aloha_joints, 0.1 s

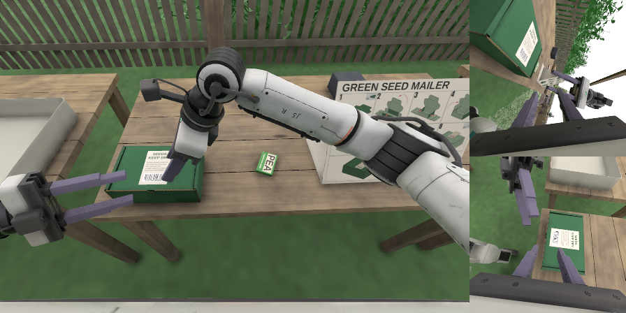R joints 67 7 -68 94 -107 79 -11, 411 147 977, -1 50 -87, 100 1 0, 50. L joints 62 97 -105 117 9 44 -23, 348 232 984, 40 -90 -19, 43 0 90, 50. Torso joints 400. Base. Head 0 53. Camera 144 0 1361, 61 0 -79, 0 -100 0
[1.087, 1.687, -1.839, 2.048, 0.155, 0.772, -0.396, 0.39, 1.174, 0.117, -1.192, 1.633, -1.859, 1.387, -0.200, 0.39, 0.400, 0.000, 0.000, 0.000, 0.000, 0.919]

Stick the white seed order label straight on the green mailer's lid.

done
